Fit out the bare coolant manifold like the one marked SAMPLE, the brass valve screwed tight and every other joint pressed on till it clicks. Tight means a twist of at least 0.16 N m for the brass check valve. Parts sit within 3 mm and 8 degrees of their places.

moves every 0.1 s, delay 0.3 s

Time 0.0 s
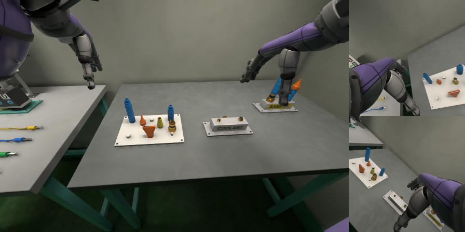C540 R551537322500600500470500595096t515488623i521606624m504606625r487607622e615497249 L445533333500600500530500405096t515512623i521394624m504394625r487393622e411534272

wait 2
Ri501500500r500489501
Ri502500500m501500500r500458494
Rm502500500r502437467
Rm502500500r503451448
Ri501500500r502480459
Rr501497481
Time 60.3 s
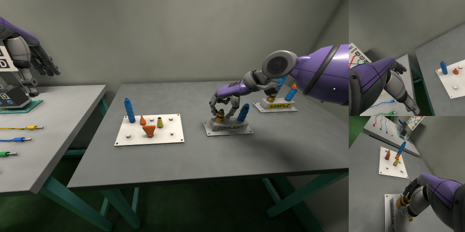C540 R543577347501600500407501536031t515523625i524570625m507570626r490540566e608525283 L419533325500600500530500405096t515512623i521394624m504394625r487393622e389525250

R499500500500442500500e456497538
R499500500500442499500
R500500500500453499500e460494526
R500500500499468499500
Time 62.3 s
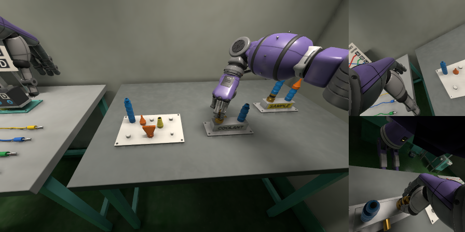C540 R543577347501600500430501429019t515530624i524563626m506565626r490540565e589524301 L419533325500600500530500405096t515512623i521394624m504394625r487393622e389525250

R501500501501554500500
R501500501500554500500r500500497
R501500501501552501500
R501500501501550501500r500501497
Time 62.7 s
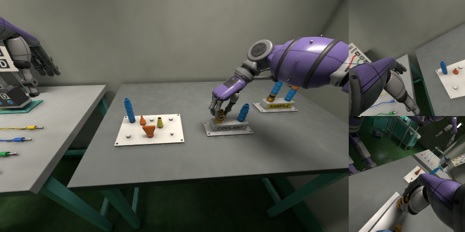C540 R543577347501600500401501489018t515531624i524564625m507564626r490540561e604525288 L419533325500600500530500405096t515512623i521394624m504394625r487393622e389525250

R501500501501548501500
R501500501501546500500
R501500501501546500500r500501499
R501500502500547500500
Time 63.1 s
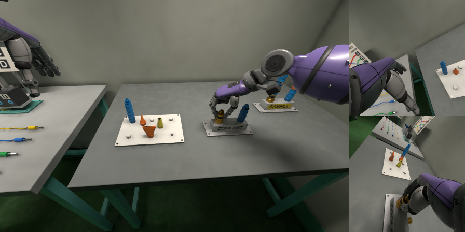C540 R543578347501600499418501557017t515531624i524564625m507564626r490541558e612527278 L419534325500600500530500405096t515512623i521394624m504394625r487393622e389525250

R501500502500549500500
R501500502500553500500r500501499
R501500501501555499500e474486531
R502500501501553499500
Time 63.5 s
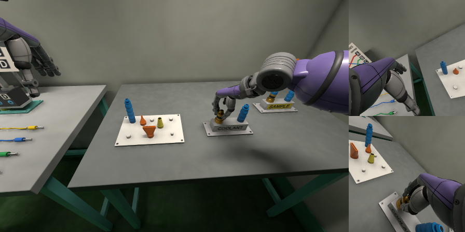C540 R543578347500600499469501595018t516531624i524563625m507564626r490542557e610526280 L419534325500600500530500405096t515512623i521394624m504394625r487393622e389525250

R502500501500545499500
R502500501500533499500e474488522
R502500501500527499500
R502500501499525499500
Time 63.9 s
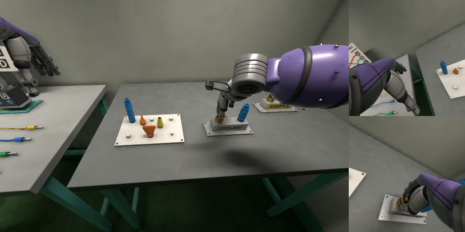C540 R543577347499600501542500591018t516530624i524563625m507564625r490543556e600521292 L419533325500600500530500405096t515512623i521394624m504394625r487393622e389525250

R502500501499525499500
R502500500499525499500
R502500500500526499500
R502500500499525499500e482493510
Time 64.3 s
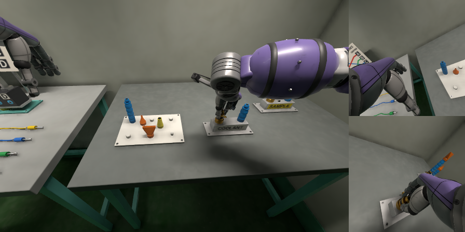C540 R543577347500600500575500566018t515530624i524562625m507563625r490543556e592519299 L419533325500600500530500405096t515512623i521394624m504394625r487393622e389525250

R502500499499525499500i499491497m498488495e479485509
R502500499499525499500
R502500499499525500500e483492507
R503500499499525500500t509526491i498493497e483491506
